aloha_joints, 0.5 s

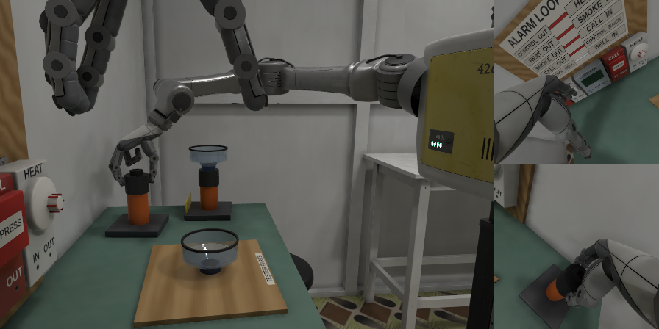R joints 70 74 -73 79 -100 48 -155, 724 -393 134, 0 0 -100, 100 1 0, 52, tips 13 16 134, 26 84 136, 6 83 135, -12 47 60. L joints 73 70 -44 121 70 -91 63, 636 260 348, 0 0 -100, -100 0 0, 104, tips 9 10 133, 25 -112 135, 7 -113 135, -11 -113 131. Torso joints 718. Base. Camera 639 526 347, -21 -96 -19, -98 22 1
[1.266, 1.223, -0.768, 2.110, 1.230, -1.593, 1.107, 1.00, 0.009, 0.010, 0.133, 0.025, -0.112, 0.135, 0.007, -0.113, 0.135, -0.011, -0.113, 0.131, 1.219, 1.288, -1.269, 1.374, -1.742, 0.834, -2.697, 0.50, 0.013, 0.016, 0.134, 0.026, 0.084, 0.136, 0.006, 0.083, 0.135, -0.012, 0.047, 0.060, 0.718, 0.000, 0.000, 0.000]

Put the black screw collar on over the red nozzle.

[1.266, 1.222, -0.769, 2.109, 1.230, -1.594, 1.107, 1.00, 0.009, 0.010, 0.133, 0.025, -0.112, 0.135, 0.007, -0.113, 0.135, -0.011, -0.113, 0.131, 1.213, 1.286, -1.269, 1.372, -1.747, 0.824, -2.697, 0.35, 0.013, 0.038, 0.130, 0.024, 0.072, 0.134, 0.006, 0.074, 0.133, -0.011, 0.046, 0.060, 0.718, 0.000, 0.000, 0.000]
